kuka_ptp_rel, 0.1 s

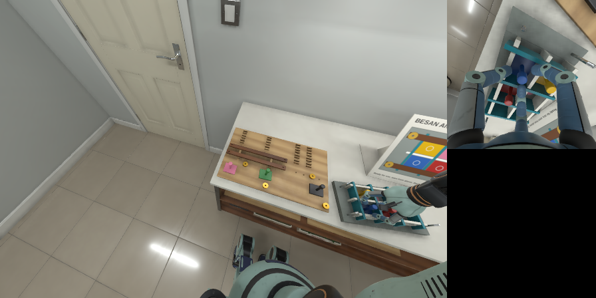R joints 37 24 112 9 37 -49, 341 -271 874, -1 1 -100, 100 9 0, 39, tips 0 -27 146, 24 14 147, -23 14 146. Torso joints 239. Base. Head 19 58. Camera 40 233 1473, 51 18 -84, 33 -94 0

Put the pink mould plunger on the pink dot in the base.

PTP_REL {A1 0.00, A2 -0.34, A3 0.06, A4 -0.06, A5 0.28, A6 0.08}
GRIP(38.9)
